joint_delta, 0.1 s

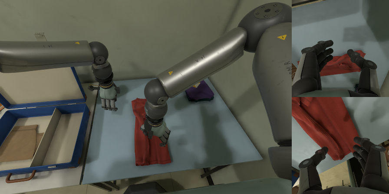R joints 109 17 -122 126 -60 1 -45, 373 -79 861, 0 -3 -100, -50 -86 3, 67, tips 0 -43 145, 23 43 147, 0 42 147, -23 43 147. L joints 104 22 -113 92 -71 9 -36, 567 116 901, 5 1 -100, 96 -26 5, 37, tips 0 28 145, 23 -27 147, 0 -27 147, -23 -27 146. Torso joints 708. Base. Head -7 49. Camera 133 -9 1432, 65 -8 -75, -12 -99 0

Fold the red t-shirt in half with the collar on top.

R518534486488507514533496t500501500i500499500m500499500r500499500 L492492506480498502535497t500497500i500502500m500502500r500502500 T499 B500500500 E500500
